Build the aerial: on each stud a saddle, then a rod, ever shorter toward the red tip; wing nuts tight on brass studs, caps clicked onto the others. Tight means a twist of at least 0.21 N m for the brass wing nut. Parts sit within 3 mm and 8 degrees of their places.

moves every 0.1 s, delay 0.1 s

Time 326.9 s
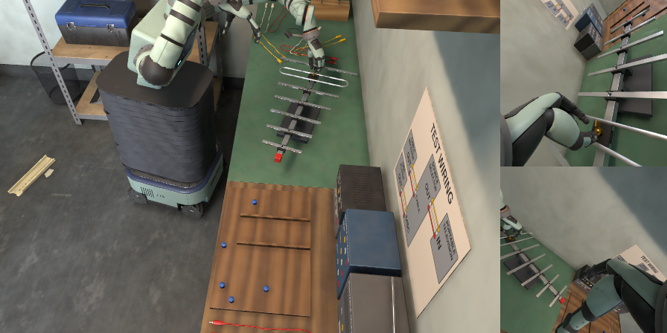C549 R497674525500600500595500469081t513490603i518589604m503590605e437684499 L566752590500600501444499583009t513476605i513446605m505463562e527716678

L499503501499501500500
L499507501e501504500
L499509501500502500500
L499508501500505500500
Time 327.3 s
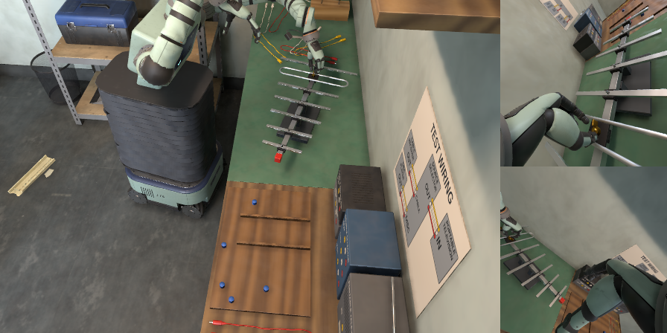C549 R497674525500600500595500469081t513490603i518589604m503590605e437684499 L566755590500600500445500583009t513476605i513446605m505463562e527716679

L499504501499516500500
L499500501500528500500
L499499501500534500500
L499499500499533500500
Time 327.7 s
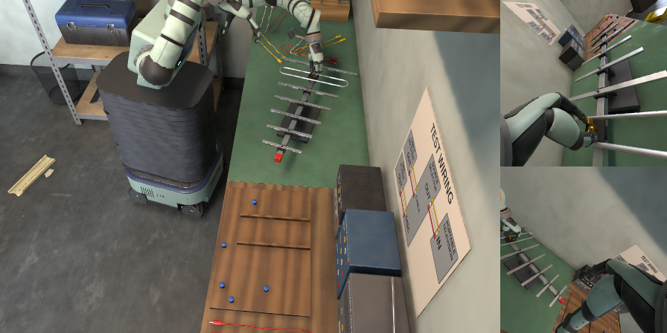C549 R497674525500600500595500469081t513490603i518589604m503590605e437684499 L566757590500600500472500596009t514476605i513446605m505463562e528721678

L499499500499521500500
hold
Lt498499499
hold
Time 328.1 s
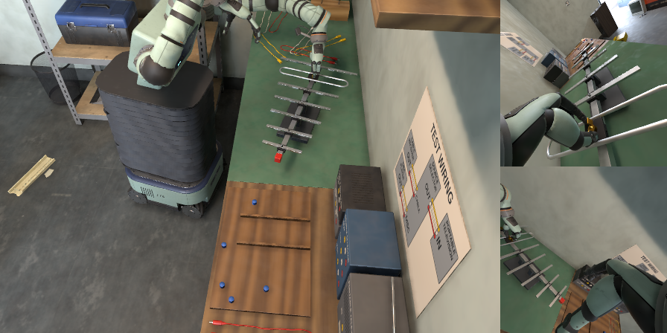C549 R497674525500600500595500469081t513490603i518589604m503590605e437684499 L565757590500600499497501600010t514476605i513445605m505463562e529725674

L499498501500502500500t497498499i499501500
L499498501501513499500
L499499501500523499500t499496499i501504499
L499499501500528500500t500490498i502510497m500500498
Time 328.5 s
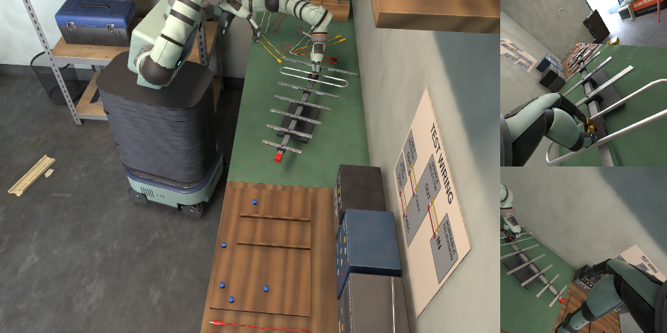C549 R497674525500600500595500469081t513490603i518589604m503590605e437684499 L565757590500600500511500599009t513476604i513446605m505463562e529725673

L499498501500527500500t500488497i502512496m500500497
L499498500500517500500
Lt499496499i500504499m500500497
Lt498498499i500501500
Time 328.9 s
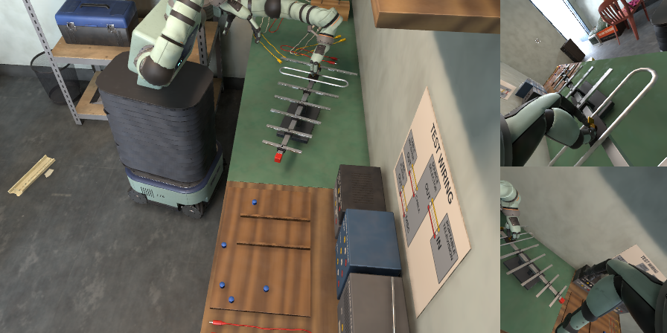C549 R497674524500600500595500469081t513490603i518589604m503590605e437684499 L566757590500600499541501591000t515471603i514452604m505463559e528726663

Lt498500500i500499501m500500497
L498498501500501500500t498501500i500499500
L498498501500506500500t498501500i500498500m500500499
L498499501500509499500t498501500m500500501
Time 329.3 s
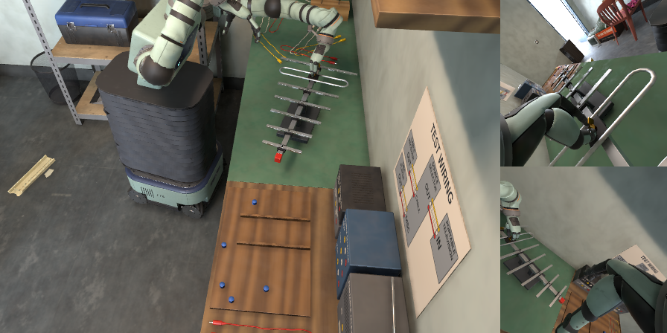C549 R497674525500600500595500469081t513490603i518589604m503590605e437684499 L566757590499600499542501591003t515472604i513450604m505463556e528726662

L498499501500507499500t498502500m500500502
L499498501i500499501m500500503
L499498501t498500500i500501500
Lt498498500i500502500m500500501
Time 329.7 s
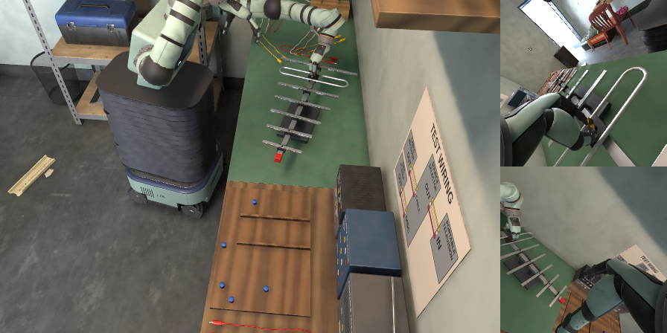C549 R497674525500600500595500469081t513490603i518589604m503590605e437684499 L565757590500600499550500587006t514474604i513448605m505463559e528726659

Lm500500499
Lt498501500i500499500m499500500
Lt498507500i500493500m500500502
Lt498510500i500490500m500501503
Lt498510500m500500502
Lm500500502
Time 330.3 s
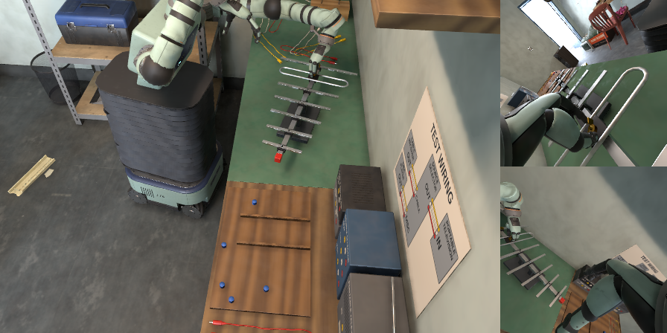C549 R497674525500600500595500469081t513490603i518589604m503590605e437684499 L566757590500600500550500587013t513479604i513442605m505464561e528726659

Lt500502500
hold
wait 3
L499498501
L499497501
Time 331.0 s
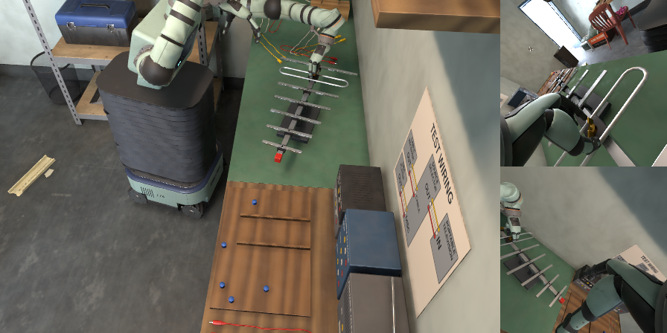C549 R497674525500600500595500469081t513490603i518589604m503590605e437684499 L566757590500600500550500587021t513484604i513438605m505464563e528726659

L498495501
L498492502
L498488502
L498485501t500497500i500502500
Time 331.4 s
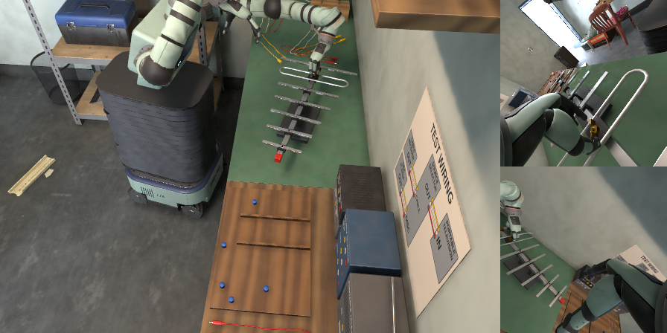C549 R497674525500600500595500469081t513490603i518589604m503590605e437684499 L566754590500600500550500587021t513484604i513438605m505464563e528724658

L499487501t500495500i500504500
L499491501
L498495501t500496500i500504500
Lt500497500i500504500
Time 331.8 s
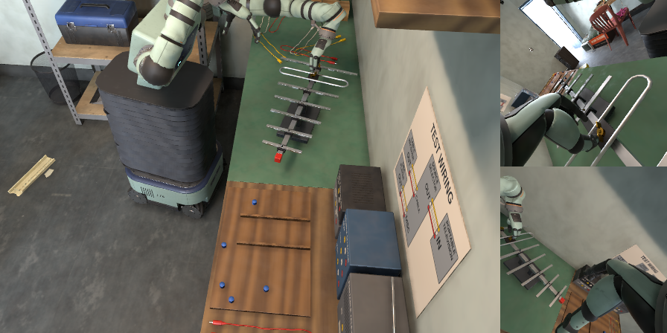C549 R497674524500600500595500469081t513490603i518589604m503590605e437684499 L566750590500600500550500587015t513480604i513441605m505464563e527722657

Lt500497500i500504500
Lt500499500i500502500
Lt501488497i502512497m500500498
Lt500499500i500502500m500499500
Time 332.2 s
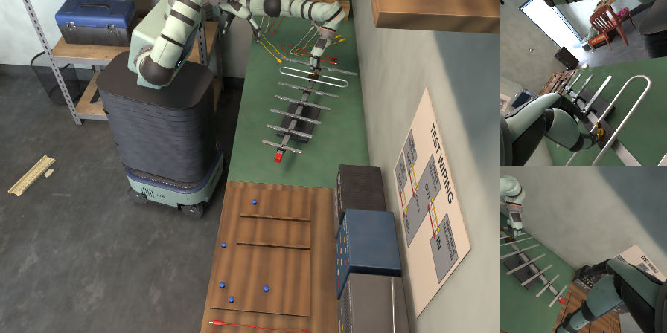C549 R497674525500600500595500469081t513490603i518589604m503590605e437684499 L566750590500600500550500587007t513475604i514448605m505464562e527722657

Lt501489497i501511496m500500499
Lt499504501i498495501m500500501
hold
Lt499506502
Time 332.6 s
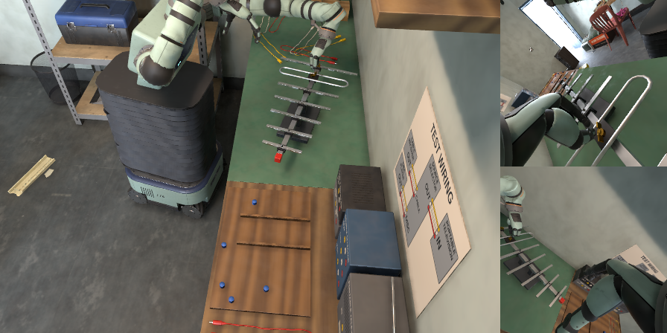C549 R497674525500600500595500469081t513490603i518589604m503590605e437684499 L566750590500600500550500587002t513471603i513451604m505464562e527722657

hold
hold
hold
B500494500
B501482500
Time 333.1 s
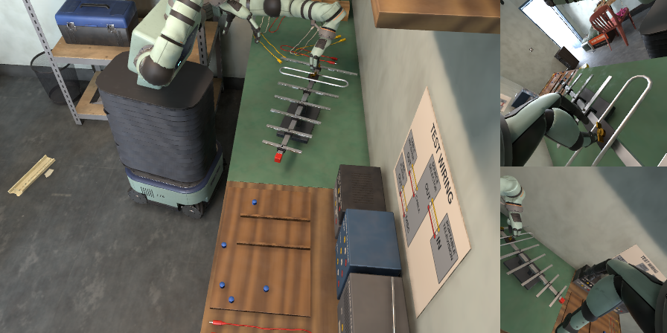C549 R497674525500600500595500469081t513490603i518589604m503590605e437684499 L566750590500600499550500587008t512476605i513446605m505463563e527722657

B502469500
L496498495501500500500 B502459500
B502450500
B503443500
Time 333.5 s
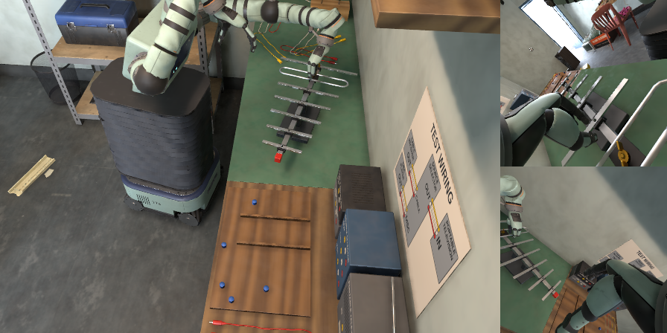C549 R493674510500600500595500469081t513490603i518589604m503590605e433685487 L562750575500600500550500587008t512476605i513446605m505463563e524722645

B503439500
B503437500
B503439499
B502444499
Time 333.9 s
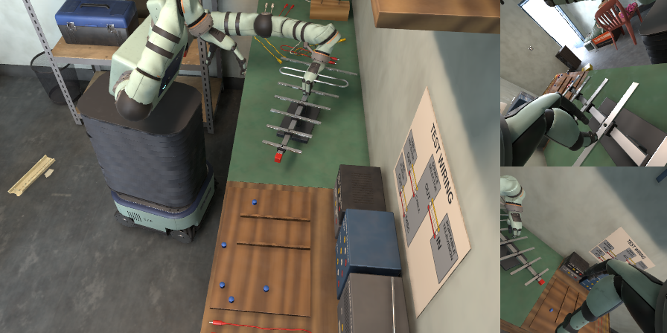C549 R486674484500600500595500469081t513490603i518589604m503590605e427684462 L554750549500600500550500587008t512476605i513446605m505463563e517722620

B502450500
B502459500
B501471500
B501483500
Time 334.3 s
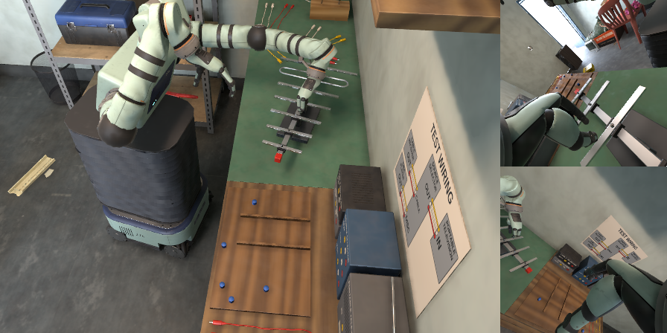C549 R480674463500600501595500469081t513490603i518589604m503590605e421684441 L549750529500600500550500587008t512476605i513446605m505463563e511722599

hold
hold
hold
hold
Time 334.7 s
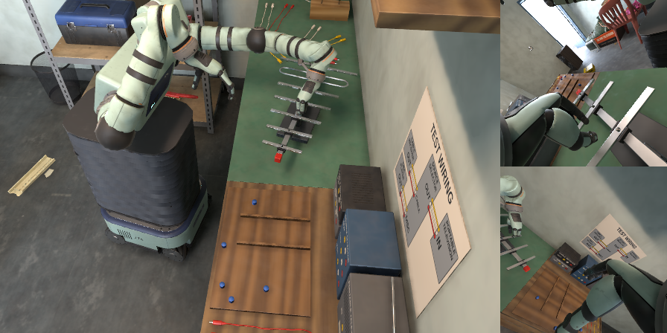C549 R480674462500600500595500469081t513490603i518589604m503590605e420684437 L548750527500600500550500587008t512476605i513446605m505463563e510722595

hold
L498499502500498500500
R499498502 L499499506500494500500
L501498509500490500500
